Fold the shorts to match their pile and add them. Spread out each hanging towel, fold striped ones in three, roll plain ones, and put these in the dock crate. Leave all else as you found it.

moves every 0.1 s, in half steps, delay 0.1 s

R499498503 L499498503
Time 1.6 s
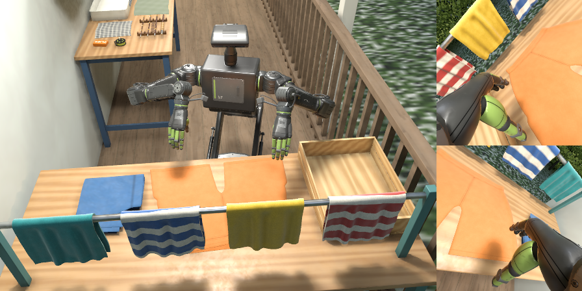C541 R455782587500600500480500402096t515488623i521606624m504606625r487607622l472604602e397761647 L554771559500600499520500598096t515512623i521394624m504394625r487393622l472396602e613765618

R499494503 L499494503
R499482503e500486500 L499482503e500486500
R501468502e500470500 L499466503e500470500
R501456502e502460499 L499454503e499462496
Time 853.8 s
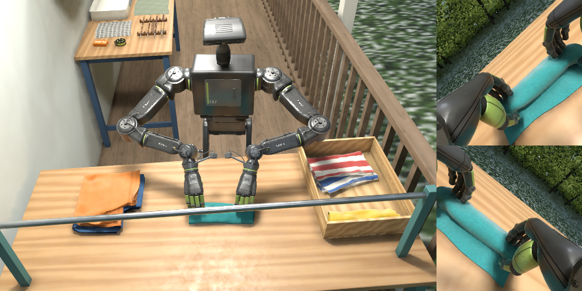C541 R475812519510599490514489402037t515521624i521573625m504573625r487574622l472576609e397761583 L515811517490599490524512596038t515480625i521427625m504427625r488427621l472425609e598756571

R499478471521498500500 L499478471521502500500
R498484461521498500500 L498484461520500498500
R496488453518500498500 L496488455518500498500e465478475
R498492453515500500500 L498492453515502500500e463482476
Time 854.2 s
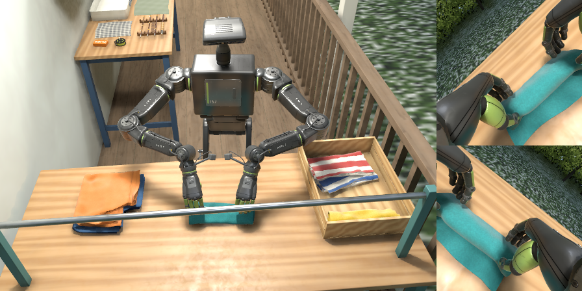C541 R474808512510599506515505401037t515521624i521573625m504573625r487574622l472576609e402756577 L514807510491599506524496597038t515480625i521427625m504427625r488427621l472425609e592751566

R499494456510500499500e534486475 L498494454512502498500
R499496475506500500500 L499496475
R498496494
L501498504
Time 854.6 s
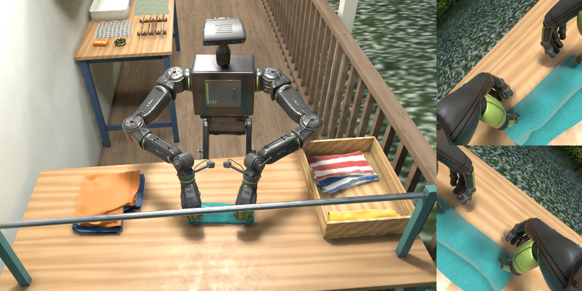C541 R474808505510599514515512402037t515521624i521573625m504573625r487574622l472576609e407754574 L514807502492599514526488596038t515480625i521427625m504427625r488427621l472425609e587749564

hold
hold
hold
R501504502 L499504503
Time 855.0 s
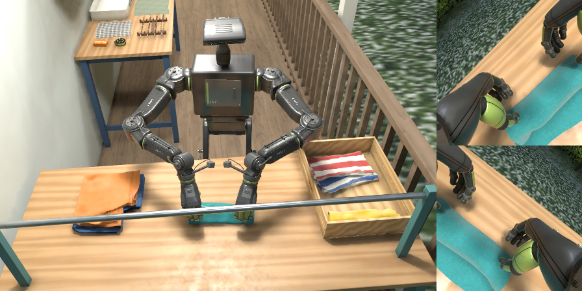C541 R474808505510599513515512402037t515521624i521573625m504573625r487574622l472576609e407754574 L514807503492599514525489596038t515480625i521427625m504427625r488427621l472425609e587749564

R503512503502500499500 L497512505503500501500
R506522505504500499500 L498522507506500500500
R506528505506500500500 L499528509508500500500
R506532505508500500500 L499532509508498500500
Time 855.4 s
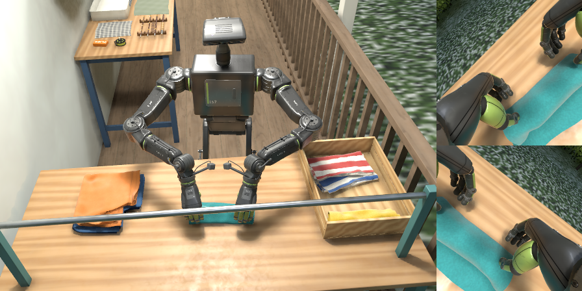C541 R475812505510598516515515402037t515521624i521573625m504573625r487574622l472576609e408757574 L514811504491598518525485596038t515480625i521427625m504427625r488427621l472425609e586752564

R506532506510500499500 L499532509510498499500
R506530505510500499500 L500530506510500499500
R504528505508500500500 L500528506509500501500
R504530505506498500500 L499528504506500500500
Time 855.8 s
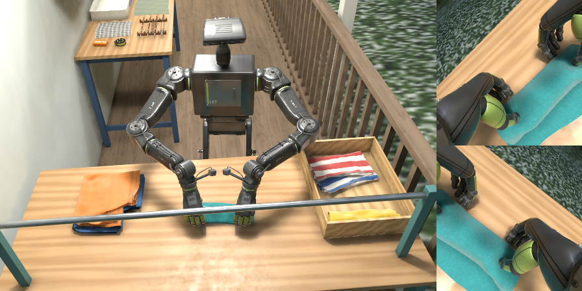C541 R476819506511597523515521403037t515521624i521573625m504573625r487574622l472576609e411760573 L513818505492597524525479594038t515479625i521427625m504427625r488427621l472425609e584755563

R501530504 L499530504
R499524503500500500500 L501526504
R499522503 L503522503t501499500
R499520503 L503520503
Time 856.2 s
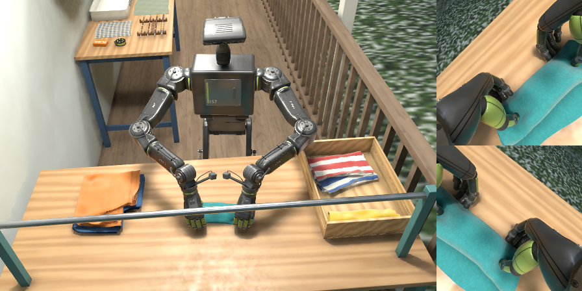C541 R476821506511596525516523404039t515519624i521573625m504573625r487574622l472576609e413761572 L513820505491596526525477594038t515480624i521428625m504427625r488427621l472425609e582756563

R499516503t501505500i500499500m500499500r500494500l500494500 L503516503
R499514503t501511498i500496499m500497499 L503514503
R499512503t501517497i500493499m500496499 L503512503t500497500m500499500
R497510503 L503510503i500499500m500498500
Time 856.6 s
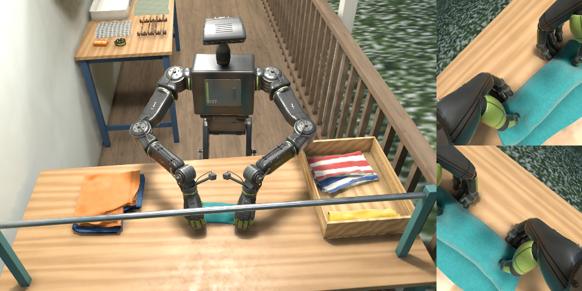C541 R476821506511596525516524404036t515519624i521571625m504571625r487569622l472571609e413761572 L513820505491596526525477594038t515481624i521428625m504428625r488427621l472425609e582756563

Rt501514498r500499500l500499500
R497510499t501510499m500499500r500498500l500498500 L503510501m500499500
R497510499t500506499i500501500 Lt500495500i500502500m500501500r500506500l500506500
Rt500505500i500502501r500498500l500498500 L501508502t500490498i500505499m500503499
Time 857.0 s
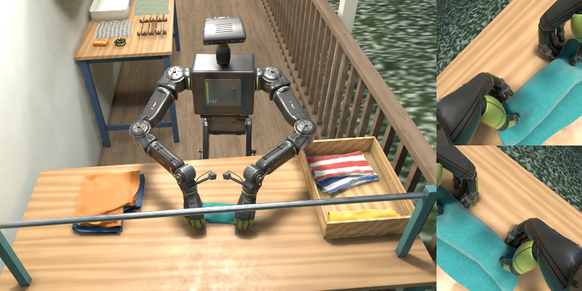C541 R476821506511596525516523404029t516523624i521566624m504569624r487567622l472569609e413761572 L513820505491596526525476594039t516481624i521427625m504426625r488427621l472425609e582756563

Rt500504500 Lt501483497i500508499m500505499
Rt500503500i500502501r500499500 Li500507499
Rr500499500l501499500 Lt500488498i500504499r500501500l500501500
Rm500500501 Lt499494499i500501500r500502500l500502500
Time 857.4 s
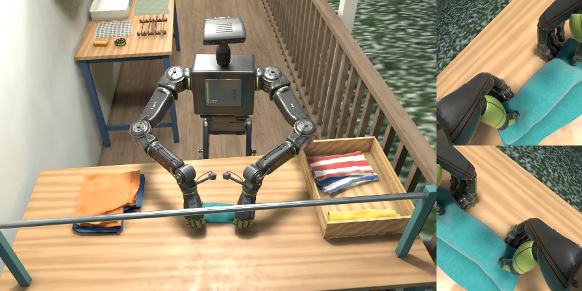C541 R476821506511596525516523404032t516522624i521568625m504569624r487565621l472567609e413761572 L513820505492596527525476594027t516475623i521434624m504431624r488433621l472431609e582756563

Rt499503500i500501500 Lt499496500m500501501l500503500
Lt499498500i500499501m500500501r500502500
Rl500499500 Lt499498500
L503510503t499498500i500499500r500502500l500501500
Lt499498500
Rt500505500i500499500 Lt499497500m500501500
R497512505504500501500t500511498i500496499m500498499 L503510501502500499500t500491498i500504499m500502499
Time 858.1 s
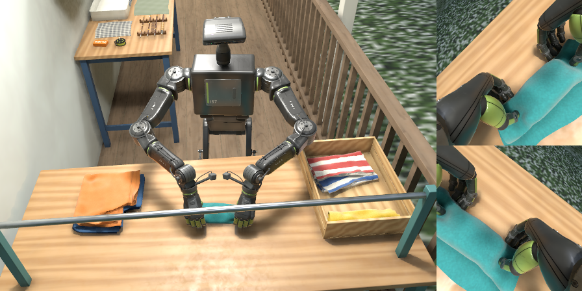C541 R476821505511596525516523404033t516521625i521569625m504569625r487565621l473566609e413761572 L513820505491596526525477594029t516476624i521432625m504431625r488436621l472434609e582756563

R499512504509500501500t501519495i500492498m500496498 L500510500504502499500t500483496i500508498m500504498
R499514503511500501500t501525493i500489497m500494498r500499500 L500510500506502498500t501478494i500510497m500505498
R498512501511500501500 L500510500506502500500
R498512501513500500500m500496499l500499500 L502510499508500500500t501482495i499506499m500503500r500501500l500501500
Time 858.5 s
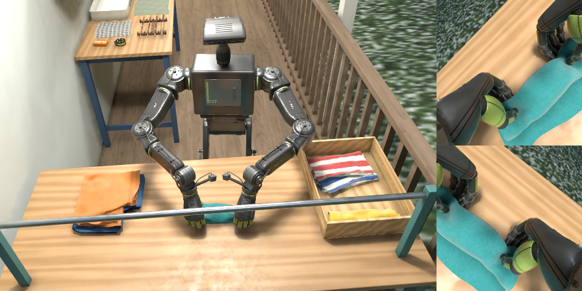C541 R476821506511594533516531406016t516532622i521560623m504565624r487564621l473566609e416760571 L513820505492595531526472592017t517469622i521439623m504435623r488436621l472434609e580756562

R498512501513500500500t501517495i499496499m500496499r500498500l500498500 L503510501510500499500t500484495m500503500r500502500l500502500
R496512501513500500500m500496499 L503510501510500499500t500484495
R497510503513500500500t501516495i500495499m500495499r500497500l500498500 L503510503510500499500t500483495i500507499m500504500r500503500l500503500
R497510503511500501500t501517494i500495499l500498500 L503510503510502497500i500507498m500504499
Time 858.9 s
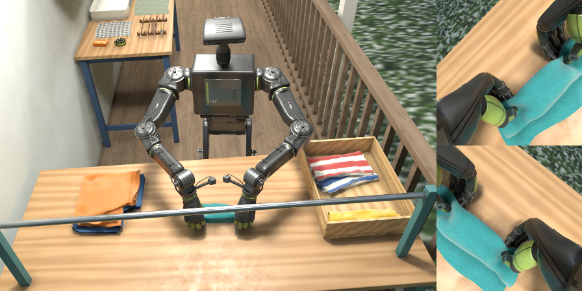C541 R476821506512590542516540410012t517534622i520559623m504563624r487562621l473564609e420760569 L513820505492592538526465590014t517467623i520440624m504436624r488438621l472436609e577757562

R498510501511500501500r500498500l500498500 L503510501510502497500t500482494m500505499r500502500l500502500
Ri500495499m501495500r500498500l500498500 Li500508498m500505499r500503500l500502500
R497510503503500501500t500516495i500495499 L503510503502500499500r500502500
Ri500495499r500498500l500499500 Lt500481494
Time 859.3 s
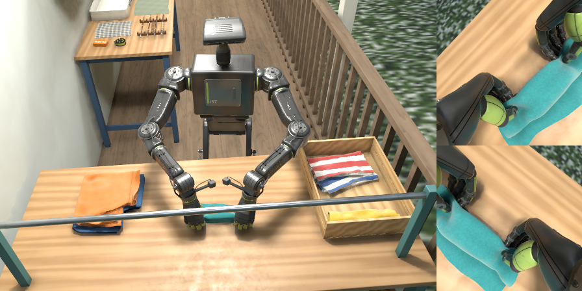C541 R476821506511588547516545412009t517535622i521558623m505561624r487560622l473561609e423760568 L513820504493591542526461588013t517468623i521442624m504438624r488441622l472439609e575757561

Rt500517495i500494499m500495499r500498500l500498500 Lm500505499r500502500l501501500
Rt500518494i500493498r500498500l500498500 Lt500480493i500508497l501501500
Rm500494499r500498500l500498500 Lm500506499r500502500l500502500
Rt500519493i499493497m500494498r500497500l500498500 Lt500479493r500502500
Ri499492498m500494498
R498510507m500494498 Li499509498
Rl500499500 L502510506l500501500
Rt500519493i500492497m500493498r500498500l500499500 Li499509497m501506498r500502499
Rt500519493 Lt500478492i500510497r500503499l500502500
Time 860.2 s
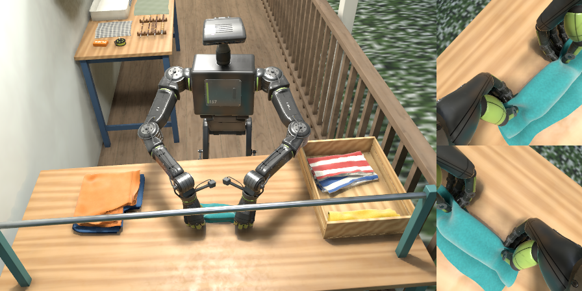C541 R476821506511588547516545412007t517536623i521557624m504559625r487556622l472557609e423760568 L513820504493591542526461588011t518467624i521443624m504440624r487443622l472442609e575756561

Rl500499500
R498508507498500501500t500520493i499492497 L502508506501500497500m500506498
R500504508496500501500i499491497 L499504504t500477492
R500500508492500502500r500498499l500499500 L499500504
R500494506488500502500t500520492m500492497 L499494503497498499500m500506498r500502500
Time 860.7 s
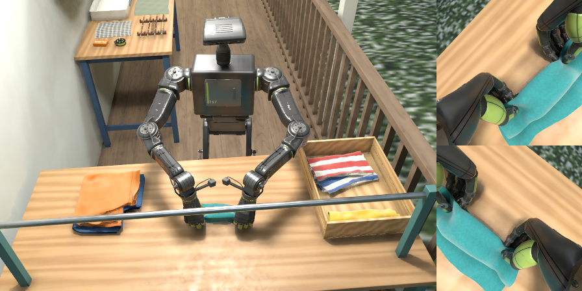C541 R476821506511589544516542411006t517538623i520558625m504559625r487555622l472556609e421760569 L513820504494590542526460588010t518467624i522443625m504440624r487444622l472443609e575756561

R499490504485500500500i500489496l500499500 L501488502491498499500i499510496l501501500
R499486503485500500500r500498500 L501484502487500500500t500477491m501506498
R499484503488502502500l500499500 L501482502487500500500m501506498r500502500
R501482504488502502500 L501480502487498500500i499511496
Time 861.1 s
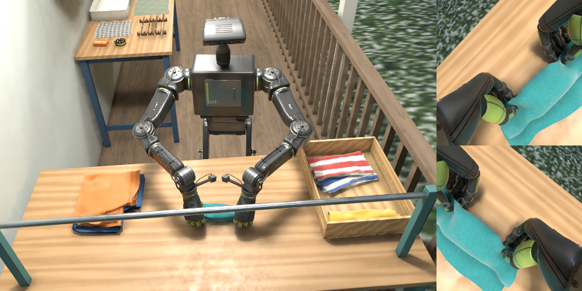C541 R476818506510593535516533407003t517539623i521558625m503557625r487553622l472555609e416759570 L513817504494593536525467591009t518465624i521442625m504442624r487445622l473444609e578755561

R499480504485500500500 L501480502486498502500t500478492
R499478504485500500500 L501480504486500502500
R500478506487500500500t500518493e481488506 L500480506487500500500m500506498l500501500
R500478506487500500500 L500478506487500500500t500478491i499513495
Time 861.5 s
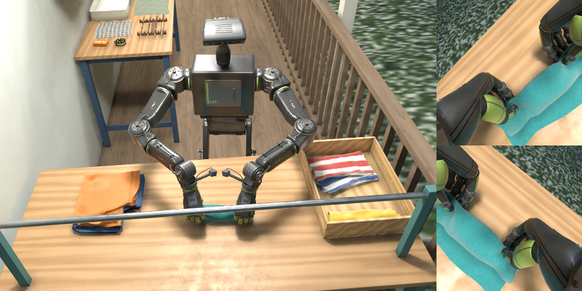C541 R476814506510596525515524404003t518540623i521558625m503557625r487553622l472555609e411757572 L513813504493596526525476594008t518465624i521442625m504442625r487446622l473445609e583753563

R500478506487502500500 L500478508488500502500r501502499e516486503
R500476508487502500500i499487496m501493498r500499500l500499500 L500476508488500502500
R501476510487500500500m501493497 L500474508486500502500
R501474510488500502500 L501474510487498500500r500501500
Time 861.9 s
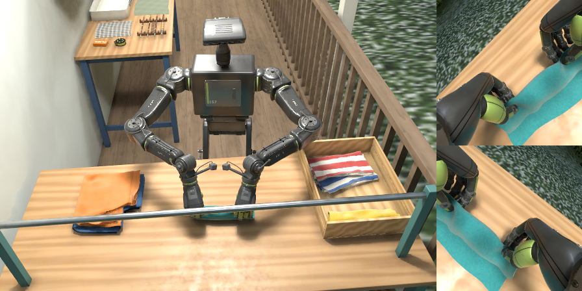C541 R476810507510598516515514402002t518540623i521558626m504557626r487553622l472554609e407756574 L513809505492598516525486596008t518464624i521441625m504442625r488447622l473445609e587751564

R501472510488500502500t500519492i499486495m501492497r500498500l501499500 L501472510487498500500
R500472513487500500500 L500472513488500502500
R500472513487500500500 L500472513488500502500
R501470510487502500500l500499500 L499470511488500502500
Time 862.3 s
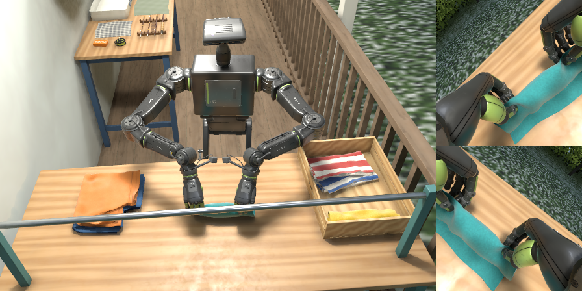C541 R476804509510599506514505401002t517540623i520559626m504557626r487551622l473553609e404754575 L513803507491599507524495597007t518464624i521441626m504442625r487447622l473445609e591749565

R501470510487502500500 L501468510488500502500
R501470510488500502500 L501470510487500500500t500479492
R500474508490500501500 L500474508489500499500
R500480506494500500500 L500480506494498500500
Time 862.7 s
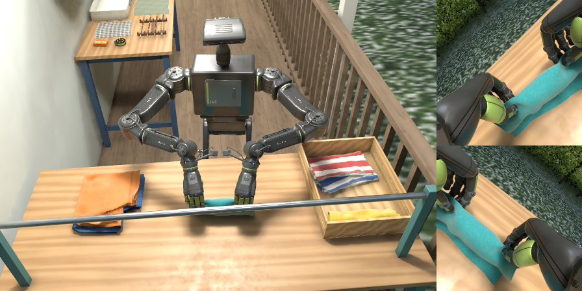C541 R476798510510600497514496401002t517541623i520559626m504557626r487551622l473552609e402753577 L513797508491600498524504597007t518463624i521441626m504442625r487447622l473445609e593747567

R499488504 Li499514495m500507497
L501496502498500501500
L501498502l500501500
hold
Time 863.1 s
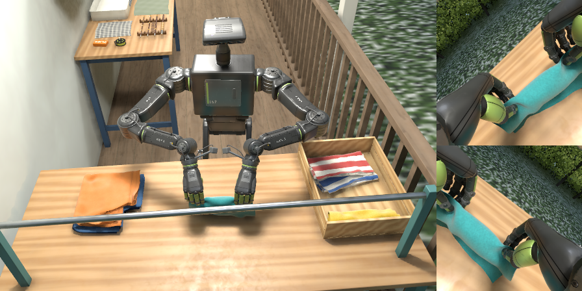C541 R476797510510599496514495401002t517541623i520559626m504557626r487551622l473552609e401753577 L513796508490599497523506597007t518463624i521440626m503442625r487447622l473446609e594747567

Lt500479492
R501498504
hold
R501498502498500501500 L499498504r500502499
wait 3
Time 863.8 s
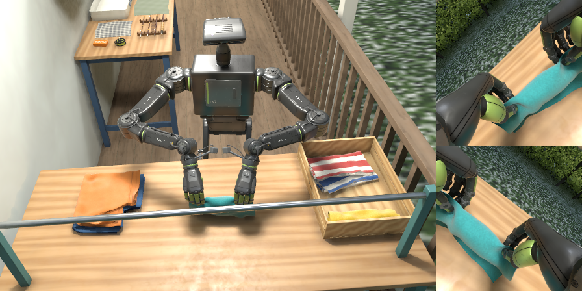C541 R476797510509599496514494401002t517541623i520559626m504557626r487551622l473552609e401753577 L513796508490599497524506597007t518463624i521440626m503442625r487447622l473446609e594747567

hold
R501488502 L499488503498500501500
R501478504497500499500 L499476503
R501464504494500500500e497480499 L499464503496500499500e501482497
R501456504494500500500 L501456502494500500500e502478499
R501452504494502500500 L501452502494500502500e504478501
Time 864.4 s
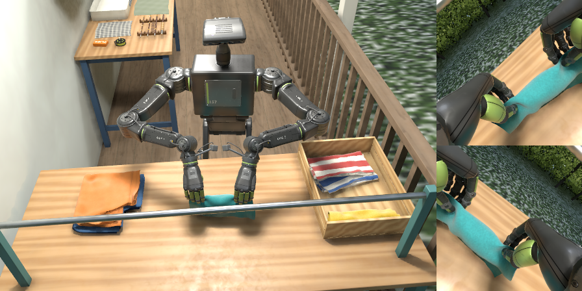C541 R477792510510599493514492401002t517541623i520559626m504557626r487551622l473552609e400749577 L513791508490599494524508597007t518463624i521440626m503442625r487447622l473446609e594744567

R501452504 L499452503494500502500e507480502
R501454504496500501500 L499452504494500500500
R501450502494500500500 L501450502
R499452504 L501452504496500501500
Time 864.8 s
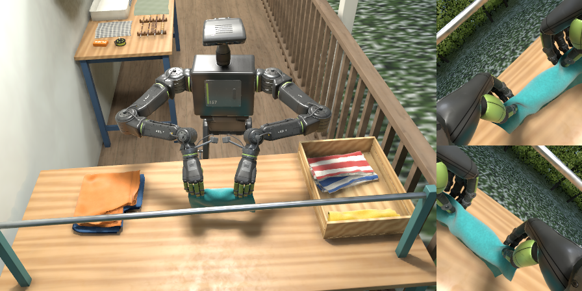C541 R477781511510599489513487402002t517541623i520559626m504557626r487551622l473552609e400745576 L513779508489599490524512596007t518463624i521440626m503441625r487447622l473446609e595739567

R499452504496500499500 L499452504496500501500
R501452504 L499452504496500499500
R501454504496500501500 L499454504496500499500i499516494
R499462504496500501500 L501462504
